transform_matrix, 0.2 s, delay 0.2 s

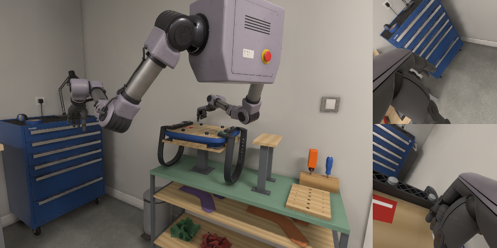R 651 -353 1039, 32 10 -94, 94 10 33, 0, tips 21 44 80, 20 47 124, 5 43 75, -11 40 66, -27 38 60. L 592 424 1066, 0 0 -100, -100 0 0, 96, tips 15 12 123, 26 -105 124, 5 -106 125, -16 -106 122, -40 -102 103. Base. Camera -519 555 1263, 81 -55 -17, -56 -83 2
right matrix: -0.132 0.937 0.324 0.651 0.989 0.104 0.102 -0.353 0.062 0.334 -0.941 1.039; gripper: 0.000; thumb: 0.021 0.044 0.080; index: 0.020 0.047 0.124; middle: 0.005 0.043 0.075; ring: -0.011 0.040 0.066; little: -0.027 0.038 0.060
left matrix: 0.001 -1.000 0.002 0.592 -1.000 -0.001 -0.001 0.424 0.001 -0.002 -1.000 1.066; gripper: 0.096; thumb: 0.015 0.012 0.123; index: 0.026 -0.105 0.124; middle: 0.005 -0.106 0.125; ring: -0.016 -0.106 0.122; little: -0.040 -0.102 0.103
base: 0.000 0.000 0.000

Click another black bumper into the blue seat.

right matrix: 0.034 0.941 0.336 0.672 0.998 -0.049 0.038 -0.400 0.053 0.334 -0.941 1.021; index: 0.020 0.047 0.125
left matrix: 0.001 -1.000 0.001 0.592 -1.000 -0.001 0.000 0.424 0.000 -0.001 -1.000 1.066
